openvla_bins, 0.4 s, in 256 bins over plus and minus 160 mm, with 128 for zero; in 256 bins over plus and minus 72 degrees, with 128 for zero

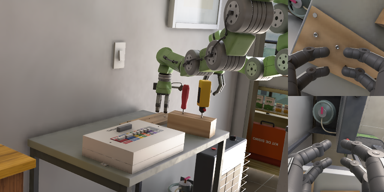R 334 -21 1900, -8 98 21, 90 16 -42, 14, tips 19 -15 146, 18 15 147, -18 15 147, -18 -16 147. L 81 75 1782, -8 97 21, -11 20 -97, 20, tips 18 18 131, 18 -18 131, -18 -18 130, -18 18 131. Base. Camera 1313, 8 -98 -21

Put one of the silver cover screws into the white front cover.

128 128 128 128 128 128 29 128 128 128 128 128 128 128 128 128 128 128 128 127 128 127 128 128 128 40 128 128 128 128 128 128 128 128 128 128 128 128 128 128 128
